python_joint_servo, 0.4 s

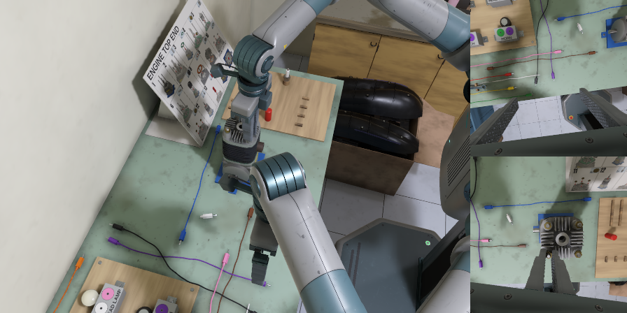R joints 118 4 -112 78 -58 78 75, 627 57 1042, 0 0 -100, -17 -99 0, 12. L joints 116 63 -92 111 -71 105 -129, 505 376 1100, 0 0 -100, 1 -100 0, 128. Torso joints 650. Base. Camera 466 737 1924, 16 -55 -82, -96 -29 0
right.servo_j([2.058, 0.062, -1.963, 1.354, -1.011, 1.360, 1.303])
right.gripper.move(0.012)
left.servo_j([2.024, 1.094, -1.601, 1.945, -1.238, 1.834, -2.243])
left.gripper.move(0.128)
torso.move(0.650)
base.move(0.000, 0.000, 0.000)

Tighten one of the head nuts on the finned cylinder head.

right.servo_j([2.055, 0.063, -1.958, 1.355, -1.015, 1.365, 1.277])
right.gripper.move(0.000)
